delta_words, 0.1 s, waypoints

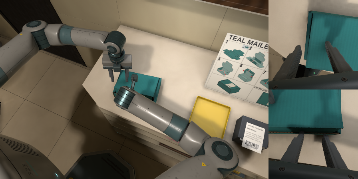R -45 850 360, 15 93 34, 92 0 -40, 45. L -144 821 472, -8 99 -6, 100 8 -1, 60. Base. Camera 934, -8 89 44, 100 9 0

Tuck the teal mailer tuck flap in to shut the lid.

R right 7 away 1 ccw 6 close 10 L left 4 near 10 ccw 5 close 1 B500500500
